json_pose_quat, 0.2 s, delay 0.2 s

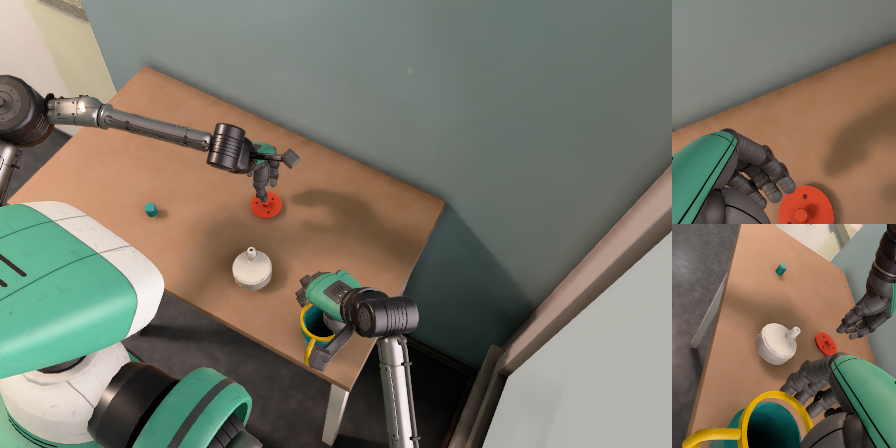R 358 -255 959, -1 1 -100, 36 93 0, 71, tips 15 6 125, 21 91 125, 4 91 125, -12 87 122, -27 87 110. L 557 -18 917, -12 -16 -98, -95 -28 16, 30, tips 15 -24 124, 21 -69 125, 4 -69 125, -12 -69 122, -28 -72 109. Base. Camera 39 -400 1856, 47 20 -86, 48 -88 5
{"right": {"position": [0.358, -0.255, 0.959], "rotation": [0.004, -0.186, -0.983, -0.002], "gripper": 0.071, "thumb": [0.015, 0.006, 0.125], "index": [0.021, 0.091, 0.125], "middle": [0.004, 0.091, 0.125], "ring": [-0.012, 0.087, 0.122], "little": [-0.027, 0.087, 0.110]}, "left": {"position": [0.557, -0.018, 0.917], "rotation": [0.101, 0.800, -0.592, -0.003], "gripper": 0.030, "thumb": [0.015, -0.024, 0.124], "index": [0.021, -0.069, 0.125], "middle": [0.004, -0.069, 0.125], "ring": [-0.012, -0.069, 0.122], "little": [-0.028, -0.072, 0.109]}, "base": [0.000, 0.000, 0.000]}

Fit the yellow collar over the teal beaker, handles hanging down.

{"right": {"position": [0.358, -0.255, 0.960], "rotation": [0.004, -0.186, -0.983, -0.003], "gripper": 0.056, "thumb": [0.015, 0.018, 0.125], "index": [0.020, 0.083, 0.126], "middle": [0.004, 0.088, 0.125], "little": [-0.027, 0.089, 0.109]}, "left": {"position": [0.559, -0.013, 0.895], "rotation": [0.004, 0.796, -0.605, 0.004], "middle": [0.005, -0.069, 0.125]}}
